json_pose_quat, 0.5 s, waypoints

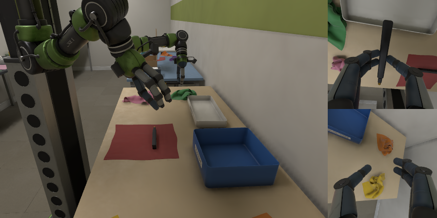R 467 -331 334, 62 -17 -76, 46 -71 53, 49, tips 0 -34 145, 12 33 147, -12 33 147. L 455 356 188, 0 1 -100, 26 -97 -1, 13, tips 0 17 144, 12 -13 146, -12 -13 146. Base. Camera 567 -796 524, -17 90 -40, 98 18 0
{"right": {"position": [0.467, -0.331, 0.334], "rotation": [0.198, 0.882, 0.323, 0.280], "gripper": 0.049, "thumb": [0.000, -0.034, 0.145], "index": [0.012, 0.033, 0.147], "middle": [-0.012, 0.033, 0.147]}, "left": {"position": [0.455, 0.356, 0.188], "rotation": [0.003, -0.992, -0.129, 0.000], "gripper": 0.013, "thumb": [0.000, 0.017, 0.144], "index": [0.012, -0.013, 0.146], "middle": [-0.012, -0.013, 0.146]}, "base": [0.000, 0.000, 0.000]}

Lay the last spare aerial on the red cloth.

{"right": {"gripper": 0.050, "thumb": [0.000, -0.034, 0.146], "index": [0.012, 0.032, 0.147], "middle": [-0.012, 0.032, 0.147]}, "left": {"position": [0.416, 0.196, 0.154], "rotation": [0.002, -0.979, 0.202, 0.002], "gripper": 0.000, "thumb": [0.000, 0.007, 0.141], "index": [0.012, -0.003, 0.142], "middle": [-0.012, -0.004, 0.142]}}
